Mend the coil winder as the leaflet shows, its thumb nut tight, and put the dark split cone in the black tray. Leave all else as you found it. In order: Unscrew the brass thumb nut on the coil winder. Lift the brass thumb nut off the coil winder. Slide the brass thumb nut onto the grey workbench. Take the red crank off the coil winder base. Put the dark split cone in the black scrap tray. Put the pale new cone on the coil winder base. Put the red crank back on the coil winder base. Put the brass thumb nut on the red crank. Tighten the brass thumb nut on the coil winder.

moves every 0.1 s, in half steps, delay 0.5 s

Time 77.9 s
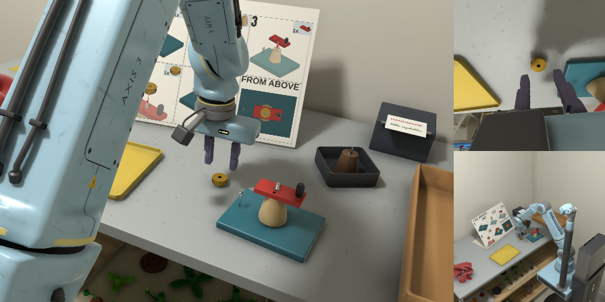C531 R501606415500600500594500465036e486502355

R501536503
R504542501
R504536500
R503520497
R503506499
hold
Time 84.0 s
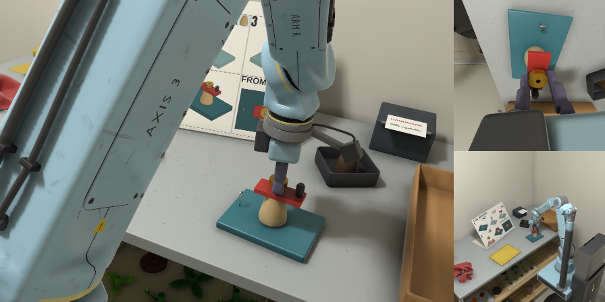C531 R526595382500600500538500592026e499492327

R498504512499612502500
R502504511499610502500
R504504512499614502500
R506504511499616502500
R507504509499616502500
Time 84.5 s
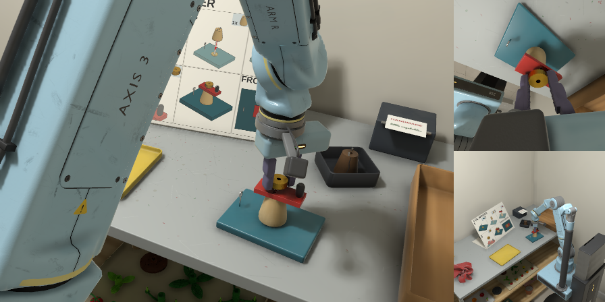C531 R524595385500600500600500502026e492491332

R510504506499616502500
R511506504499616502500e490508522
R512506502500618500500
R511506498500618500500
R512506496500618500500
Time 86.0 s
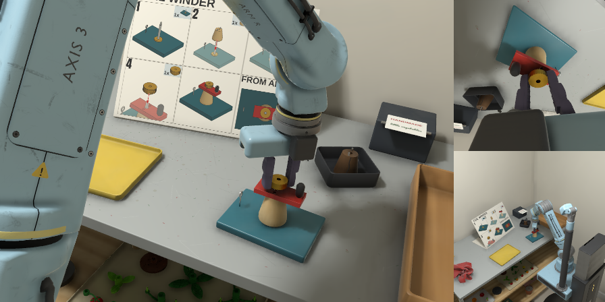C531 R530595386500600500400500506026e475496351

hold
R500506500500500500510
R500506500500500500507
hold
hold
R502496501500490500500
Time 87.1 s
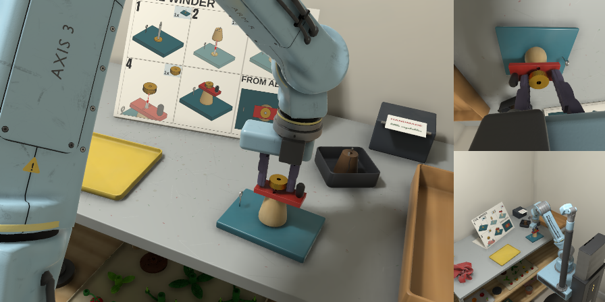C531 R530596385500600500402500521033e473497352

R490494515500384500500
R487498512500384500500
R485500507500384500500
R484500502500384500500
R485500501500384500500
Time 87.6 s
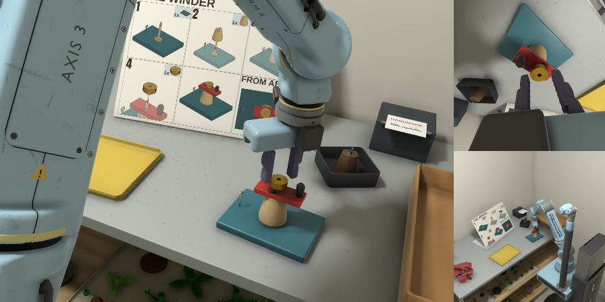C531 R530591388500600500417500444033e478494345

R484500498500384500500
R485500494500386500500
R486500491500388500500
R490500488500388500500
R492498486500390500500
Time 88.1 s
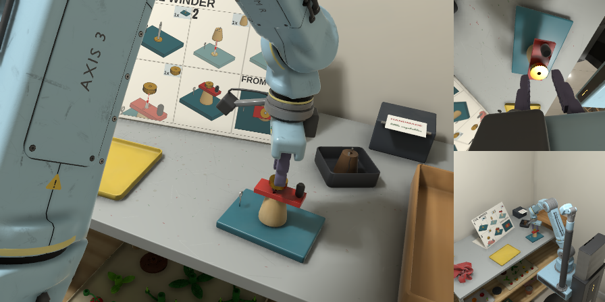C531 R526591389500600500514500401033e483492340

R495500485500392500500
R498500484500392500500
R501500485500392500500
R505500487500392500500
R507500488500394500500
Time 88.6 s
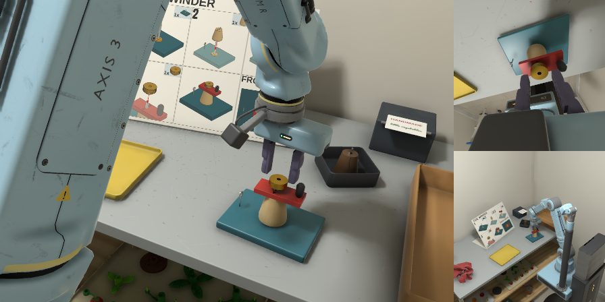C531 R523591387500600500597500474033e488490333

R509502488502396501500
R512504490502394501500
R514508492500394500500
R514514497500394500500
R513518501500406500500
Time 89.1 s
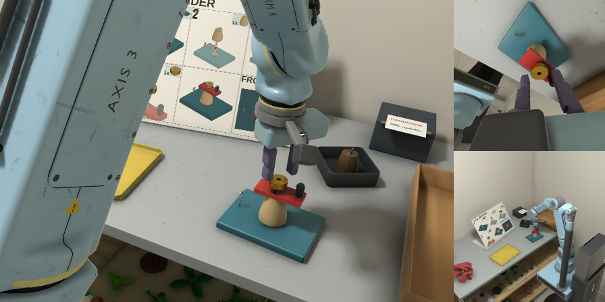C531 R523591383500600499579500561033e493489328

R511518504500432500467
R504512506502460501500
R501504503502484501500
hold
hold
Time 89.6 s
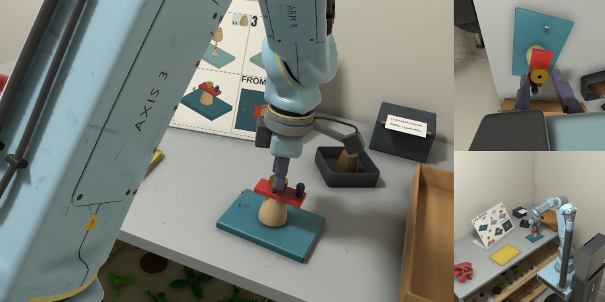C531 R527594382500600500494500600033e501492324

hold
hold
R498502499500514500500
R496502500500536500500
R492502499500564500500
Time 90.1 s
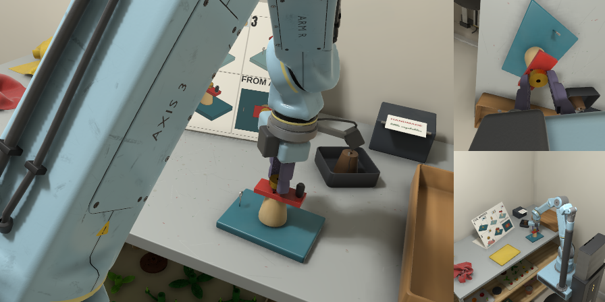C531 R528595382500600500476500597026e503493324

R489502502500590500500
R488502504499604502500
R487502506499612502500
R488502508498612499500
R492502510497610501500
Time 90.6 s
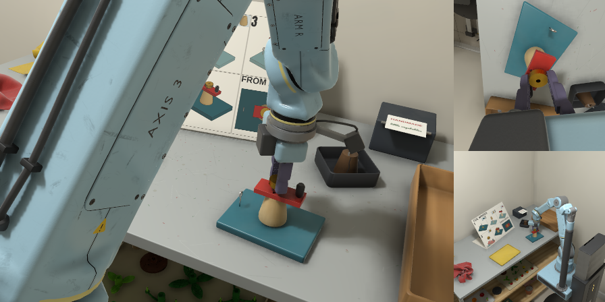C531 R527595382500600500503500600026e501492325

R494502510499610502500
R496502511499610502500
R498504512499612502500
R501504513499614502500
R504504512499616502500
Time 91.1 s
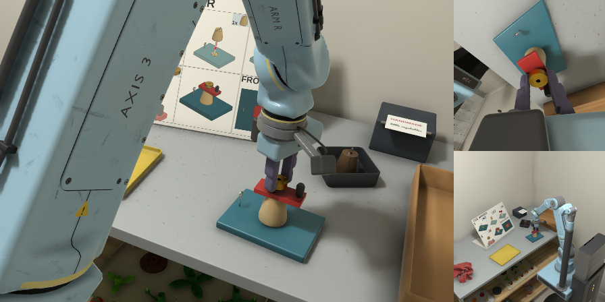C531 R524595384500600500587500549026e493491331

R506504511499614502500
R507504509499614502500
R510504506499616502500
R511504504499618502500
R513504501500614500500
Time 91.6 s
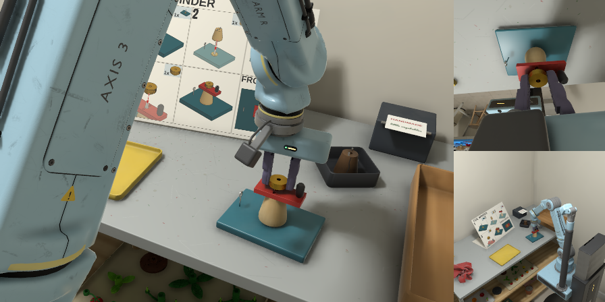C531 R524595388501600500579500438026e487492337

R511504498500614500500
R512504496500616500500
R511504494500618500500
R508504490500616500500
R506504490500614500500e480508518
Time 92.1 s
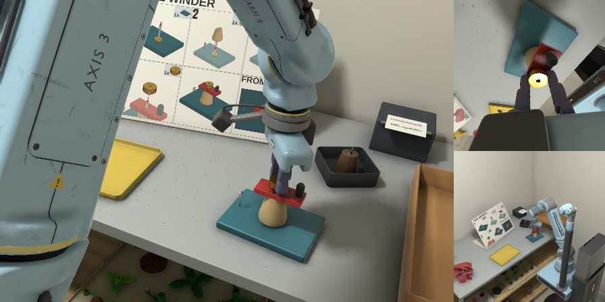C531 R527595389501600500492500400026e482494344

R504504489500614500500
R502504488500608500500
R499504491500584500500
R498504493500554500500
R499504497500526500500
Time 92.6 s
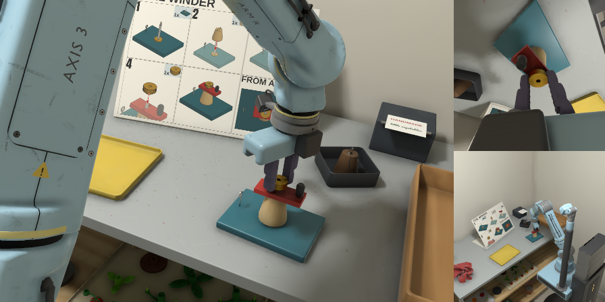C531 R530595386500600500404500472026e476496350

R500504500500508500500
hold
hold
R500504500500500500510
R500504500500500500507
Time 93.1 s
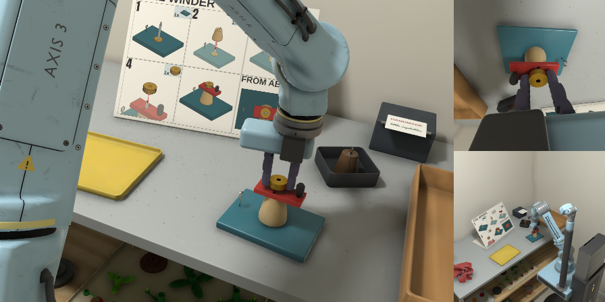C531 R530595385500600500404500528026e471498354

hold
hold
R500498500500492500500
R503492503500474500500
R506486507500452500500
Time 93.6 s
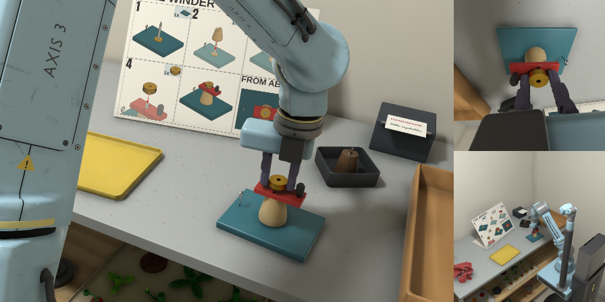C531 R530596385500600500404500528033e471498354

R505482510500420500500
R499482515500394500500
R494486515500384500500
R491492514500386500500
R489496513500386500500
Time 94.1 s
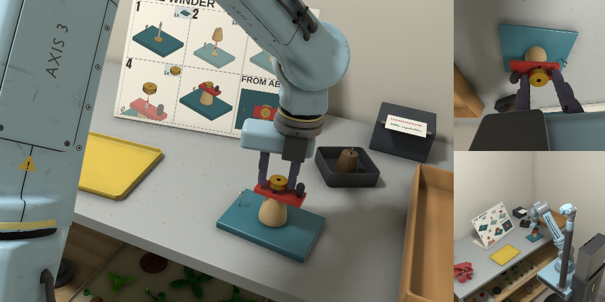C531 R531594385500600500400500509033e472497352

R486500510500384500500
R485500505500382500500
R485500501500384500500
R484500498500384500500
R484500496500384500500
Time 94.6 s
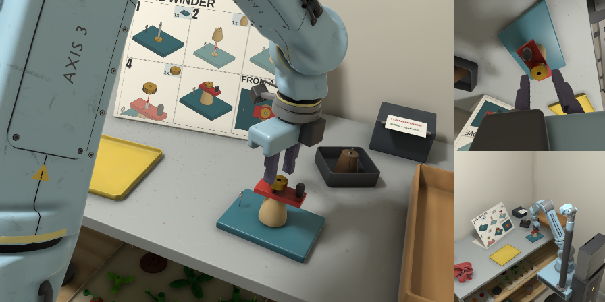C531 R529591389500600500443500418033e479493345

R486498492500386500500
R487500489500390500500
R492500486500390500500
R495500485500390500500
R498500484500392500500
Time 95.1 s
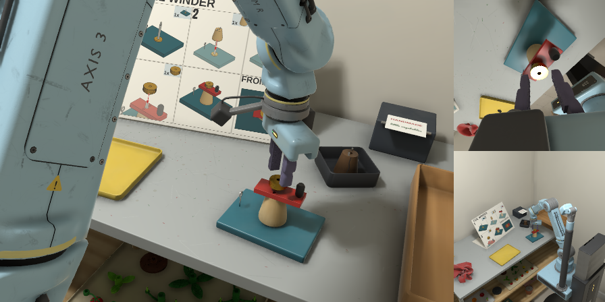C531 R525591389500600500549500413033e483491339

R499500485500392500500
R503500486500394500500
R507500488500396500500
R509500488500394500500
R511502489500392500500
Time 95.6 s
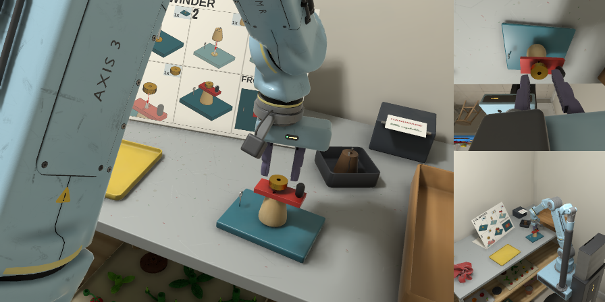C531 R523591386500600500600500499033e488490332

R514508492502394501500
R515514495502392501500
R513518499500402500500
R509518504500424500500
R506514507500452500467
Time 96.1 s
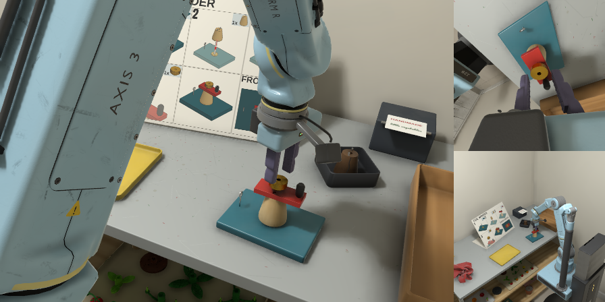C531 R525591382500600500545500589033e493489327

R503508503500478500500
hold
R500502500500500500500
hold
hold
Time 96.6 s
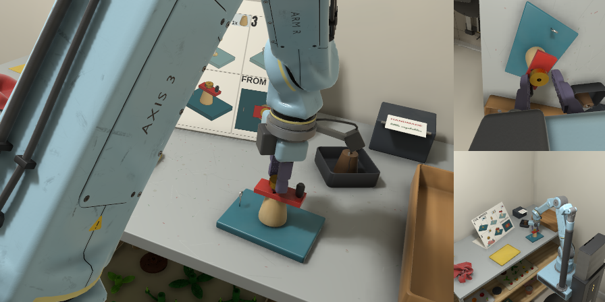C531 R527595382500600500476500597030e501492325

R500502500500510500500
R497502501500530500500
R494502500500556500500
R491502501500584500500
R489502502500602500500
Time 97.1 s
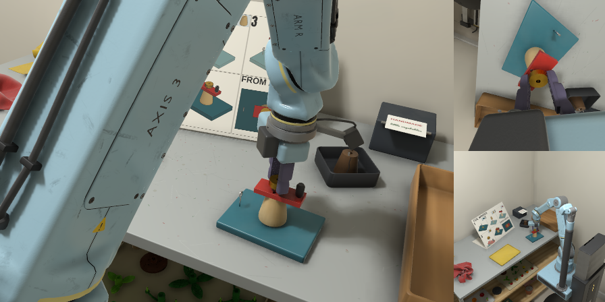C531 R527595382500600500476500597026e502493325

R490502505500610500500
R489504506500612500500
R492504510500610500500
R494504510499610502500
R496504511500612500500
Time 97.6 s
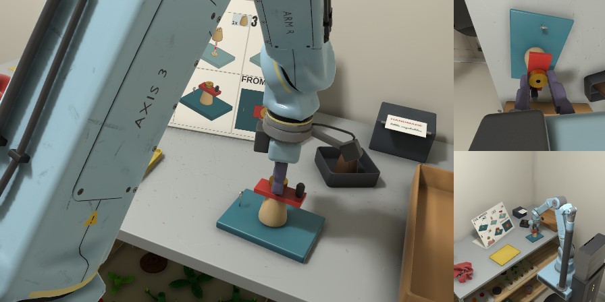C531 R525595383500600500544500590026e497491328

R498504512500612500500
R499504513499614502500
R502504511499614502500
R505504510499618502500
R507504509499616502500
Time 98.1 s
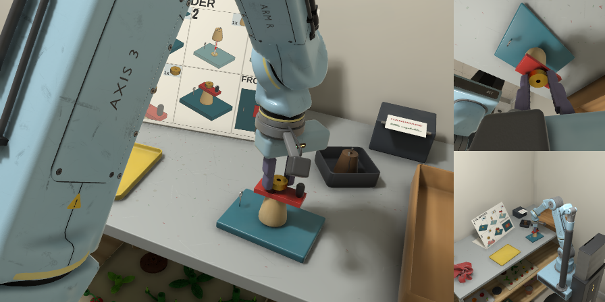C531 R524595385501600500598499517026e490491334

R509504505499616502500
R511504504500618500500
R510504502500616500500
R511504500499616502500
R510504497500616500500
